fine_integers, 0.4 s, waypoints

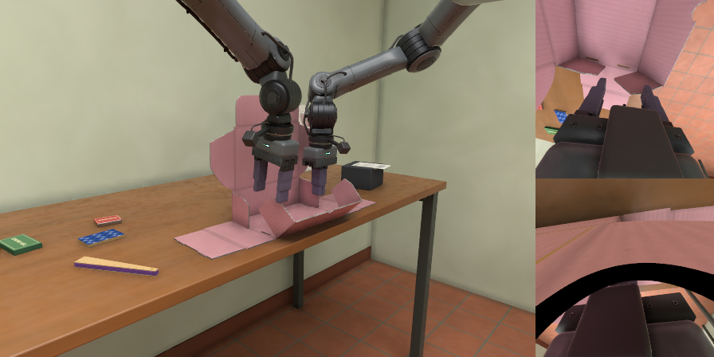R 432 -126 56, 2 1 -100, 2 -100 -1, 2. L 371 123 110, 16 -1 -99, -99 3 -16, 64. Base. Camera -228 715 326, 70 -68 -22, -70 -72 0
43249,-12590,5567,-31339,-312,-360,247,37122,12332,10998,-21045,21810,-1800,6445,0,0,0

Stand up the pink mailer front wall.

42284,-12716,3674,-31417,-664,-27,0,40680,12290,9973,-21423,22210,-874,6400,-19,2,0
